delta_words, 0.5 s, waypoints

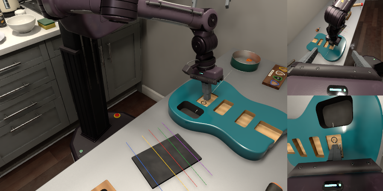R 233 567 668, 17 97 -18, -64 24 73, 0. L 245 304 879, -20 60 -78, -89 22 40, 110. Camera 622, -1 64 77, 100 1 0

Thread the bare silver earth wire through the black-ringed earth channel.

R down 1 open 15 L right 0 tipaway 0
